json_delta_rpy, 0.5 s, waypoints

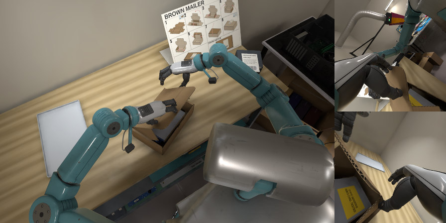R 587 -105 169, 9 38 -92, 58 73 36, 65, tips 13 5 124, 21 85 125, 4 85 125. L 448 8 228, 11 -45 -88, 9 89 -44, 64, tips 15 -7 124, 21 -85 125, 4 -85 125. Base. Camera 119 184 913, 43 -24 -87, -51 -86 -1

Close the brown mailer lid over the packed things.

{"right": {"position": {"x": 27.4, "y": 96.9, "z": -22.5}, "rotation": {"roll": -8.0, "pitch": -3.4, "yaw": 25.6}, "grip": 0.64, "thumb": {"thumb_x": 2.2, "thumb_y": 3.6, "thumb_z": 0.3}, "index": {"index_x": 0.0, "index_y": 0.2, "index_z": -0.1}, "middle": {"middle_x": 0.0, "middle_y": 0.2, "middle_z": 0.0}}, "left": {"position": {"x": -34.3, "y": -3.1, "z": -58.5}, "rotation": {"roll": -0.4, "pitch": -3.7, "yaw": -1.0}, "thumb": {"thumb_x": 0.4, "thumb_y": -0.7, "thumb_z": -0.2}, "index": {"index_x": 0.1, "index_y": -0.6, "index_z": 0.0}, "middle": {"middle_x": 0.0, "middle_y": -0.2, "middle_z": 0.0}}, "base": {"forward": -0.1, "left": -0.1, "turn_left": 0.0}}
